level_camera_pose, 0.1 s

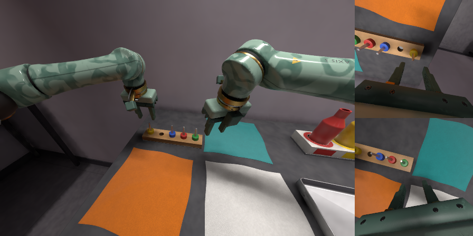R 122 251 298, -6 97 25, 96 -1 28, 43. L -125 266 404, 5 97 25, -98 0 20, 47. Base. Camera 1234, 0 57 82, 100 0 0
R531563324494597525596499528043 L469566351505597525402500520047 B500500500

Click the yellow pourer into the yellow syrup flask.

R530563324 L469567351
